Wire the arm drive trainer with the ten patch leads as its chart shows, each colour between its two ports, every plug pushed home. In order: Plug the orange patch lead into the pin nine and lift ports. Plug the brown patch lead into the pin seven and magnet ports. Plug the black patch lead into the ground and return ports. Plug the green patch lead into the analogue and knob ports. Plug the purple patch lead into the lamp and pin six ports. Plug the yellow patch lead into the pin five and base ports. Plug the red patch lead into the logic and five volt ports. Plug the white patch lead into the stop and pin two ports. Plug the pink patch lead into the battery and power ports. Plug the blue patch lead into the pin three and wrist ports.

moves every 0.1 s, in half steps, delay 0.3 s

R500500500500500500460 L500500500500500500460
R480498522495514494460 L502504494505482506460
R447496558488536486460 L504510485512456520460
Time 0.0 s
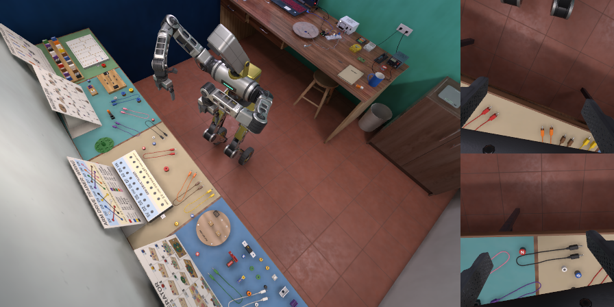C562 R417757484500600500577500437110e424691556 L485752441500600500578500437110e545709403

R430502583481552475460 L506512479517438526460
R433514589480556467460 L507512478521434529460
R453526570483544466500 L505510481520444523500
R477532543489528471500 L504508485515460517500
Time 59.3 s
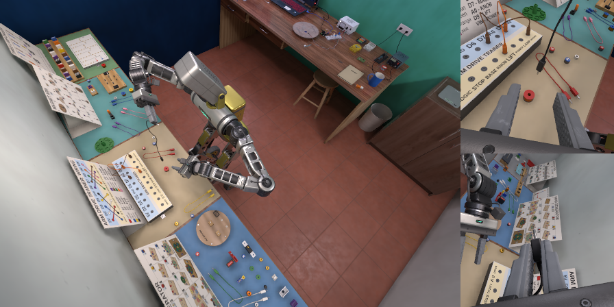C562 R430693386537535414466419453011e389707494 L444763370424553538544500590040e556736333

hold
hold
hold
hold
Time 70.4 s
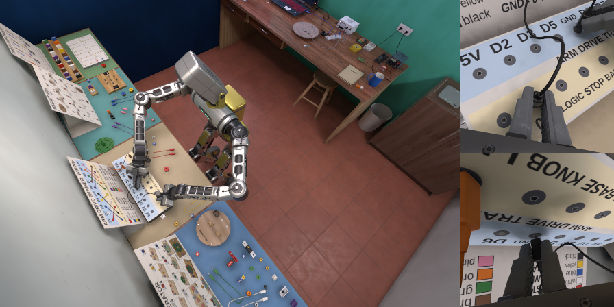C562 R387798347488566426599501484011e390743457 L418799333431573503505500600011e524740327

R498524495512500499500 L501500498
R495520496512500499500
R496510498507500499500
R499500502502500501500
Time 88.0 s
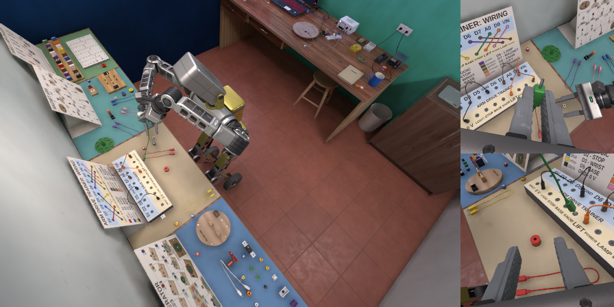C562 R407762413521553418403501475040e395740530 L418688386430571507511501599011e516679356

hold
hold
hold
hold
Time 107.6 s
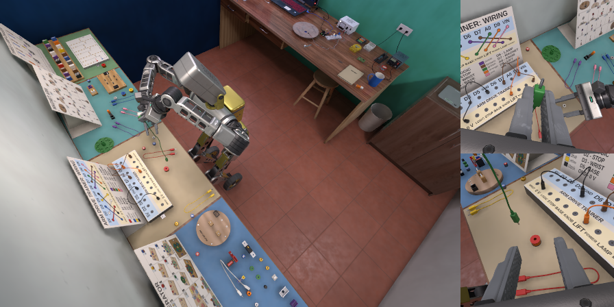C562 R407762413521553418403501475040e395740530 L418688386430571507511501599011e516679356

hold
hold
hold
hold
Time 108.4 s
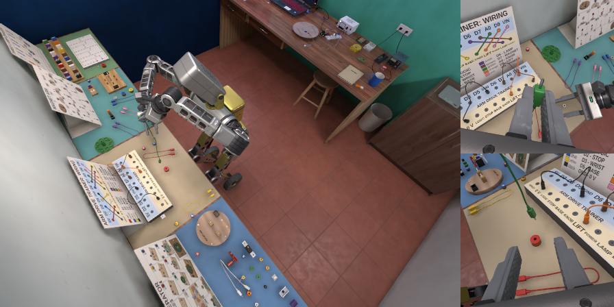C562 R407762413521553418403501475040e395740530 L418688386430571507511501599011e516679356

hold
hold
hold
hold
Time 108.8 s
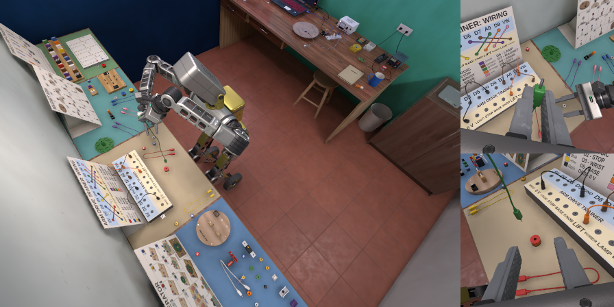C562 R407762413521553418403501475040e395740530 L418688386430571507511501599011e516679356

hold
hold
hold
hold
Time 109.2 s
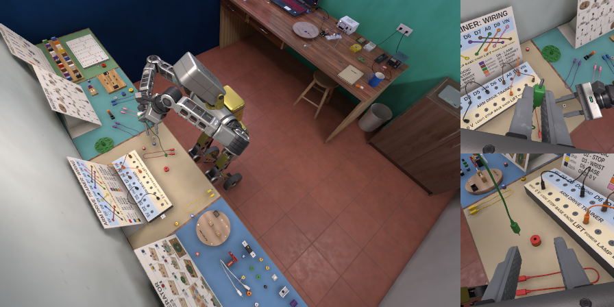C562 R407762413521553418403501475040e395740530 L418688386430571507511501599011e516679356

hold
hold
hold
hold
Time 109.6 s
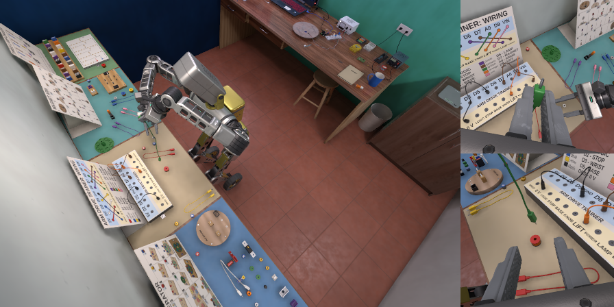C562 R407762413521553418403501475040e395740530 L418688386430571507511501599011e516679356

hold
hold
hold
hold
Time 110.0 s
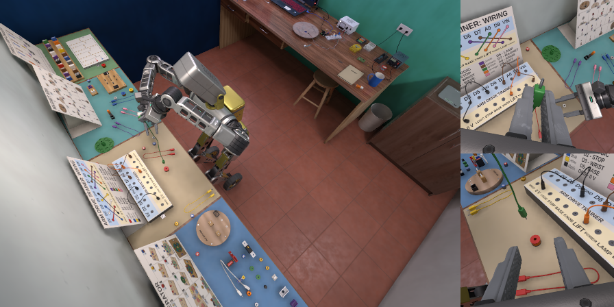C562 R407762413521553418403501475040e395740530 L418688386430571507511501599011e516679356

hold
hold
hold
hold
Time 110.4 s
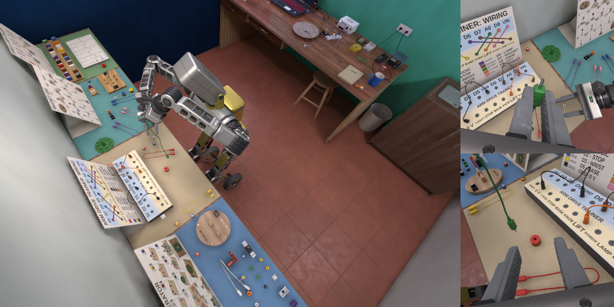C562 R407762413521553418403501475040e395740530 L418688386430571507511501599011e516679356

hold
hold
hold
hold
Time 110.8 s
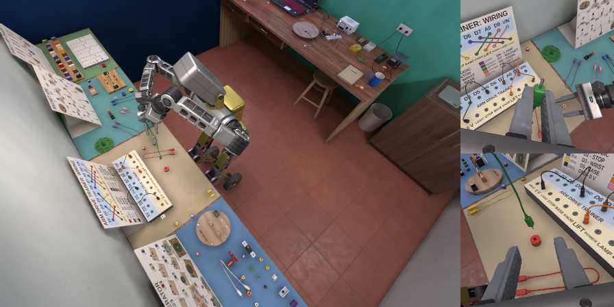C562 R407762413521553418403501475040e395740530 L418688386430571507511501599011e516679356

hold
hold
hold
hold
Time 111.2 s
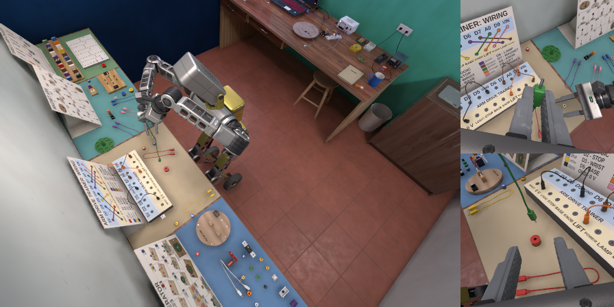C562 R407762413521553418403501475040e395740530 L418688386430571507511501599011e516679356

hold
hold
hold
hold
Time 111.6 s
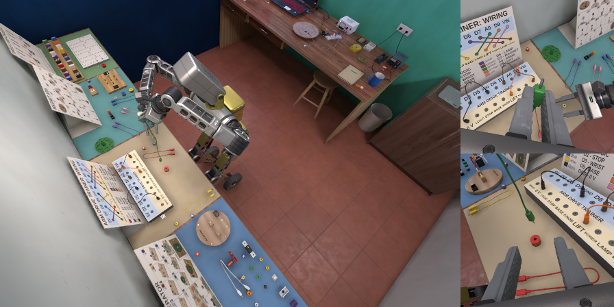C562 R407762413521553418403501475040e395740530 L418688386430571507511501599011e516679356

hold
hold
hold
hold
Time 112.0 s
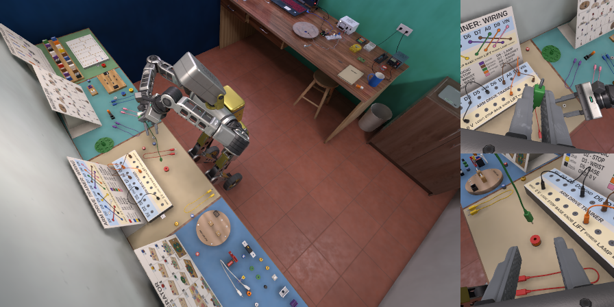C562 R407762413521553418403501475040e395740530 L418688386430571507511501599011e516679356

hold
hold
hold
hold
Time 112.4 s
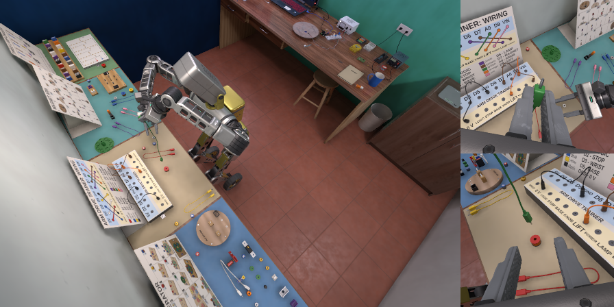C562 R407762413521553418403501475040e395740530 L418688386430571507511501599011e516679356

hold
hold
R536464471478488491500
R572424444454478480500
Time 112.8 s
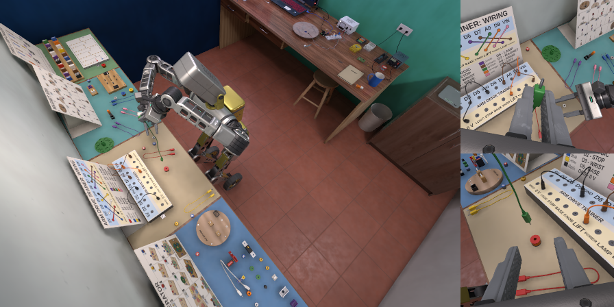C562 R407762413521553418403501475040e395740530 L418688386430571507511501599011e516679356

R578402431442482474500
R563400435443492472500
R534426450460502478500
R510458465476510486500
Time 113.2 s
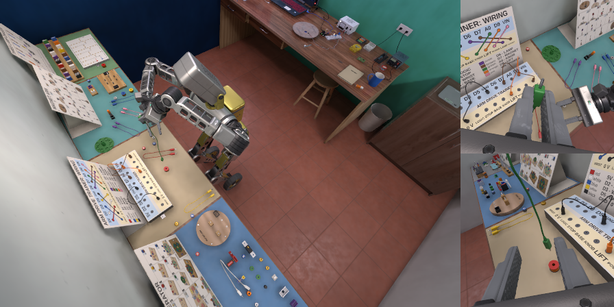C562 R418750404535527410407504465040e391743525 L418688386430571507510501599011e516679356

R500474473484512488500
R503476475486510488500
R499478475487510489500
R494478477487514489500e494424466
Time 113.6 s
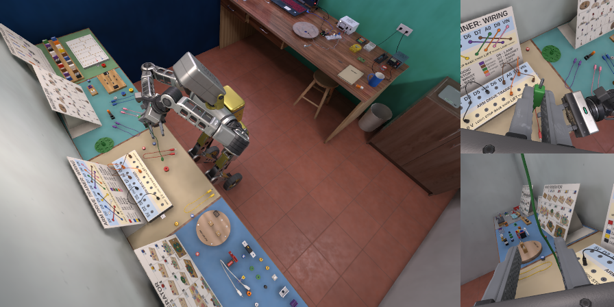C562 R422738395533502405406508468040e387741517 L417688386430571507511501599011e516679356

R489488472492518489500e493434463
R484516465506526492500
R473546460519536494500
R472570462530540497500
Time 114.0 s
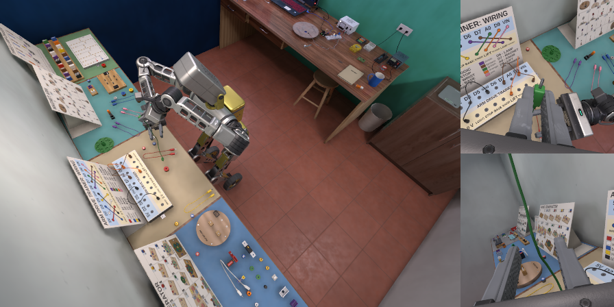C562 R422734391525492404404513474040e386729512 L418688386430571507511501599011e516679356

R480600477547536505500e515422414
R494624495561528512500e518436418
R508632515569516518500e522448424
R517628533573506520500e527452426
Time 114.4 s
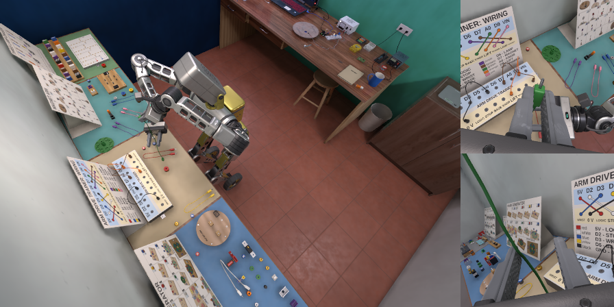C562 R416748382498512401401516504040e387710494 L417688386430571507510501599011e516679356

R525620550572498522500e532452431
R524600547563494517500e533462434
R513556515538496510500e524478447
R501516480e514490462
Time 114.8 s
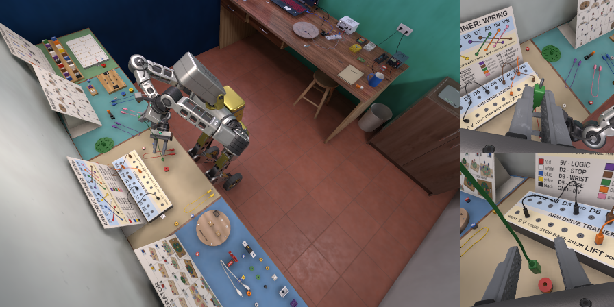C562 R418772387487552416401499515040e390702482 L417688386430571507511501599011e516679356

R497502465e511496470
R497500465
R499500470
R499498479
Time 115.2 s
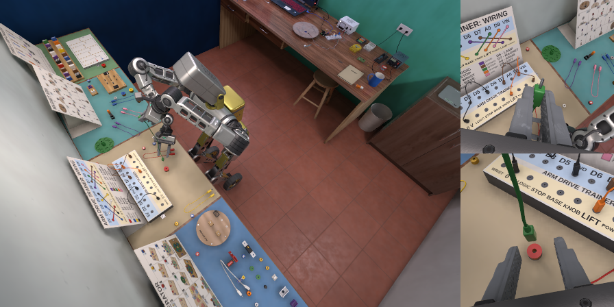C562 R420782388485569429401489511040e395697471 L418688386430571507511501599011e516679356

hold
R499500497
R500500500
hold
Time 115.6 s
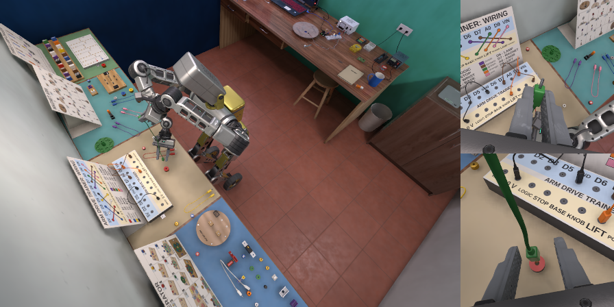C562 R420782383485569429401490511040e397697466 L418688386430571507511501599011e516679356

R500500500500500500460
hold
hold
hold
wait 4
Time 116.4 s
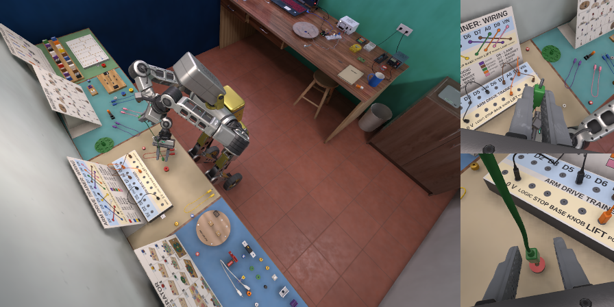C562 R420782383485569429401490511012e397697466 L418688386430571507511501599011e516679356

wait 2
L509510491
L534538463501504503500
L558564437502506505500
L570576425503506508500
R500492500 L570576430503506508500
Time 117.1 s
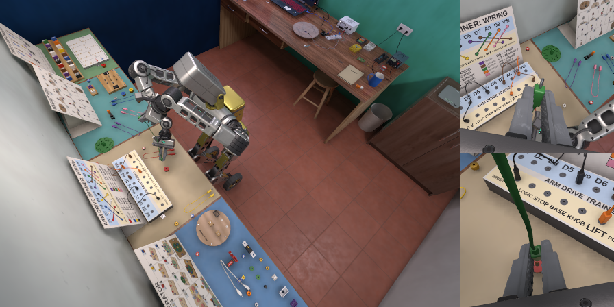C562 R420782383485569429401490511011e397697466 L419689385430571507511501599011e520681353

R498468504499504497500 L569578432502508505500e588584452
R496450503497508492500 L568578429502508505500e587588465
R493454505496516485500 L567578431502506505500
R490464506495524478500 L562584437502506505500
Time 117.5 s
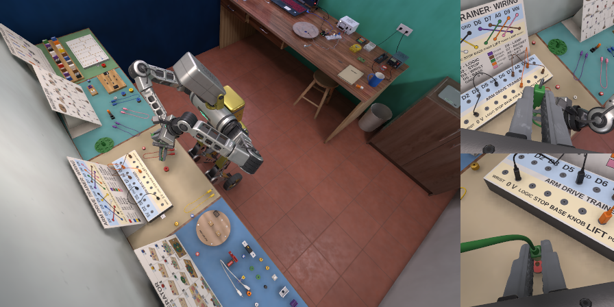C562 R420782383485569429401490511011e397696466 L431703372426567511515500599011e534694341

R489468508494528475500 L549598455501508507500
R488464510494530475500 L528608483503508508500
R487450514493534470500 L499608520503508508500
R484438514491540464500 L473602551501508507500
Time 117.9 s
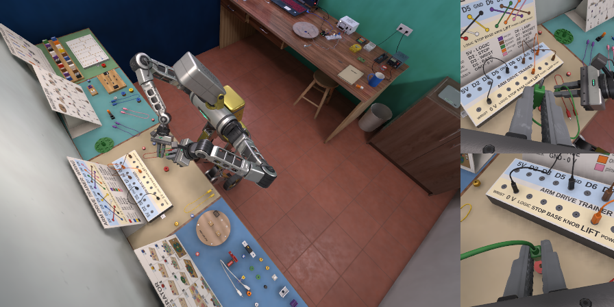C562 R418772384484569429403503525011e400690474 L447723356423562517521499598011e556719335

R481442515491546460500 L457594570501506507500
R480452514490550457500 L452588575501506507500e449478482
R479464516488550456500 L451580572503506508500
R480470517487548458500 L454576571501504507500e418490476
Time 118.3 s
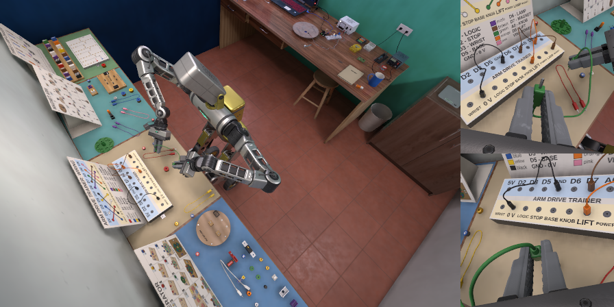C562 R416762387482569430414523545011e401687482 L446743360421558521526500597011e559726335

R483472516488546461500 L455574569502504505500e409520471
R482472514488544461500 L456570567503506508500e402542477
R482470514486546460500 L464552551
R481468515485550457500 L481524526
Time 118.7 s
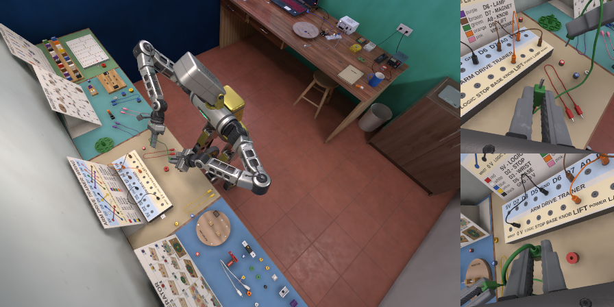C562 R411753391478569431452554569011e401687492 L435763377419553525530500595011e541725329

R484464514486552455500e493512523
R486464511484552454500e489516519
R488466507484554454500
R489464504482554455500
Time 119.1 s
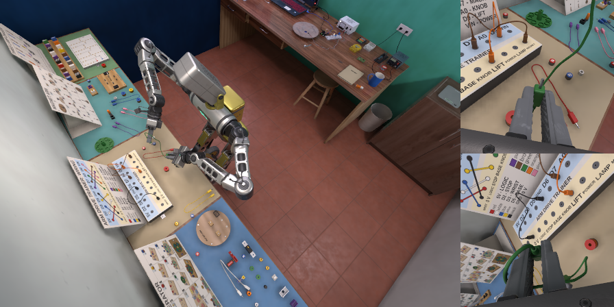C562 R408746394476569432497569572011e400689498 L430772386418551528533500595011e531730327

R493460501482554455500
R495462502482554455500
R496462498482554455500e518482500
R500460496479554456500
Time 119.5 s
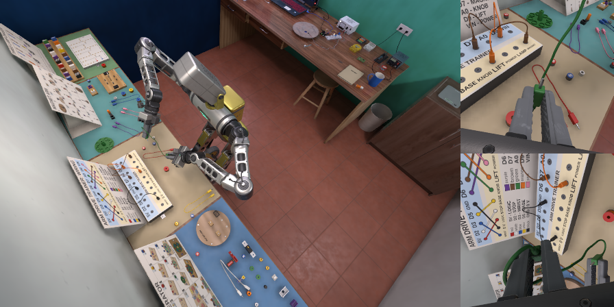C562 R405738395473570434546570555011e400689500 L430771386418550528532500595011e531730327

R502458492479554456500
R503458490478554458500 L500502500500500500500
R503456488478554458500e507490486
R503452488476554457500
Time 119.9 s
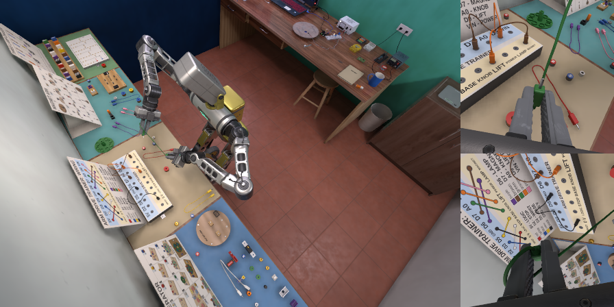C562 R405731395470570435579556525011e403686500 L430771386418550528532500595011e531730327

R502450487475554456500
R502442487471556459500
R500436487468558460500
R498430486466558461500e512488493
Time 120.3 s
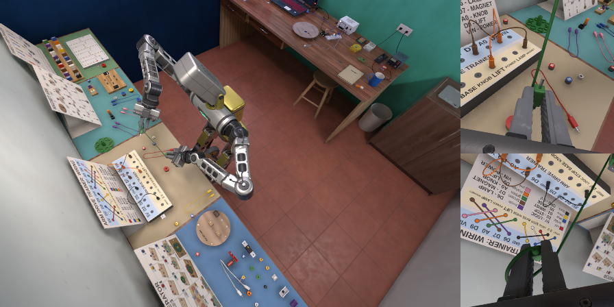C562 R406724392467572439594525479011e406683495 L429769386417547528533501594011e531731327

R498424486463558462500e512490495
R503442490468556460500e518484491
R505460489476550462500e517486484
R504480493485532477500e506494487
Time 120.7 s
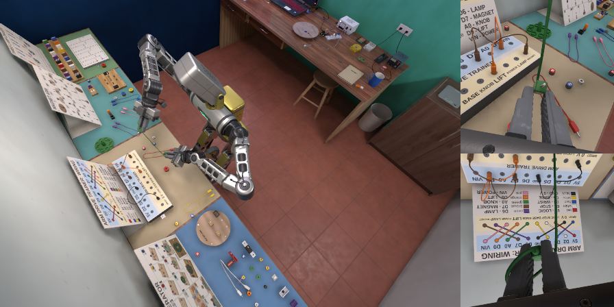C562 R407714389464571440580490440011e409680492 L429771385417548528532500595000e531731327

R502496496
hold
R500500500
hold
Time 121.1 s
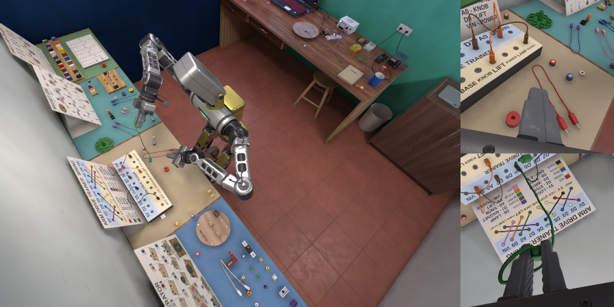C562 R408707388461570440555465424011e411678490 L430772386418550528532500595000e531730327

hold
hold
hold
hold
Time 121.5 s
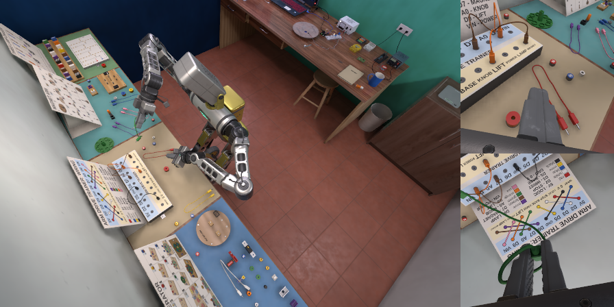C562 R408706388461570440555465424011e411678490 L430772386418550528532500595000e531730327

hold
hold
hold
hold
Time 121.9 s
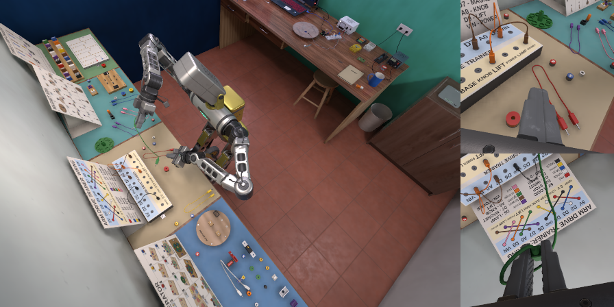C562 R408706388461570440555465424011e411678490 L430772386418550528532500595000e531730327

hold
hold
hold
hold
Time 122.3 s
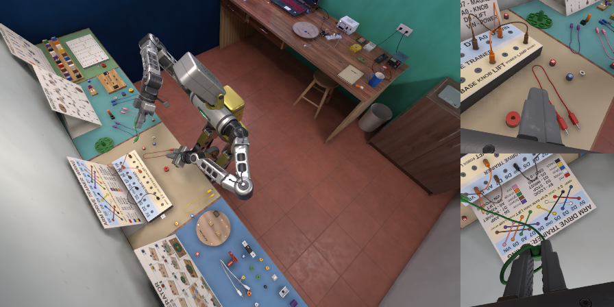C562 R408706388461570440555465424011e411678490 L430772386418550528532500595000e531730327

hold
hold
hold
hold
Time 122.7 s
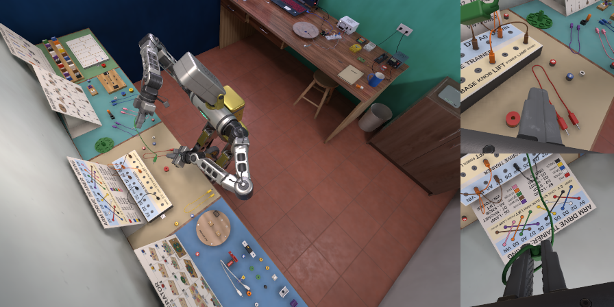C562 R408706388461570440555465424011e411678490 L430772386418550528532500595000e531730327

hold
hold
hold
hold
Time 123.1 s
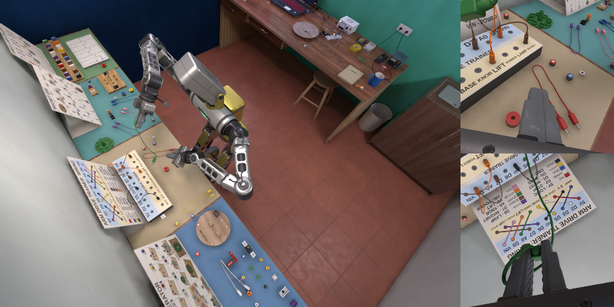C562 R408706388461570440555465424011e411678490 L430772386418550528532500595000e531730327

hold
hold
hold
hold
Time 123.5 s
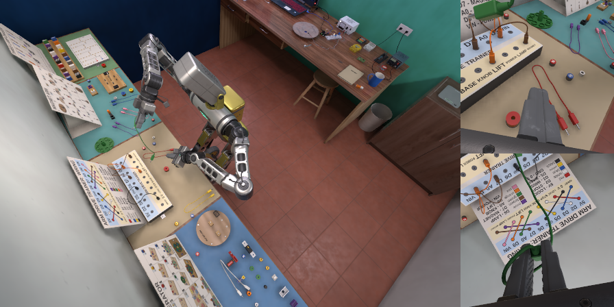C562 R408706388461570440555465424011e411678490 L430772386418550528532500595000e531730327

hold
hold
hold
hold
